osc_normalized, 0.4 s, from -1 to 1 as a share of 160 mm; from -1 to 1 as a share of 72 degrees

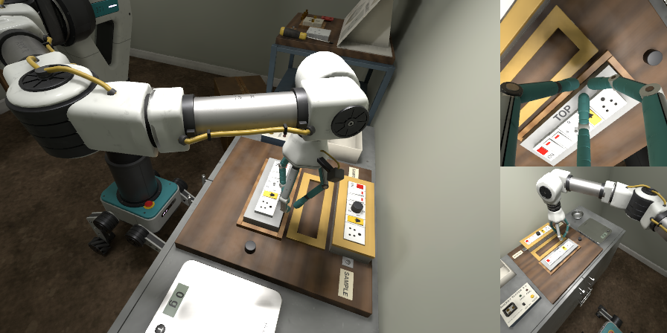R 693 -182 97, -1 0 -100, -95 -32 1, 13, tips 0 -13 199, 11 6 199, -11 6 199. Camera 720 -574 560, -23 69 -69, 93 37 6

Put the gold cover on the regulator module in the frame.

[0.234, 0.012, -0.080, 0.000, -0.001, 0.134, 0.84, 0.000, 0.001, 0.007, 0.007, 0.008, 0.007, -0.007, 0.001, 0.006]
